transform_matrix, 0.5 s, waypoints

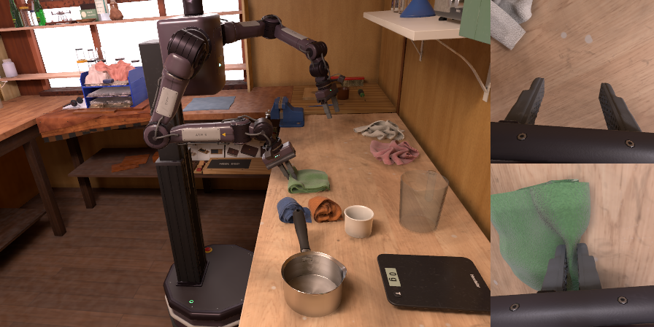R 395 -215 913, 46 0 -89, -89 0 -46, 10. L 582 224 1012, 31 0 -95, -55 -82 -17, 60. Base. Camera 404 -1392 1514, -13 90 -42, 99 11 -7
right matrix: 0.000 -0.890 0.456 0.395 -1.000 0.000 0.000 -0.215 0.000 -0.456 -0.890 0.913; gripper: 0.010
left matrix: 0.777 -0.551 0.305 0.582 -0.578 -0.816 -0.003 0.224 0.251 -0.174 -0.952 1.012; gripper: 0.060
base: 0.000 0.000 0.000

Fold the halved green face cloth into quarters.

right matrix: 0.000 -0.882 0.471 0.393 -1.000 -0.001 -0.003 -0.215 0.003 -0.471 -0.882 0.911; gripper: 0.006
left matrix: 0.777 -0.551 0.306 0.582 -0.578 -0.816 -0.003 0.224 0.251 -0.174 -0.952 1.012
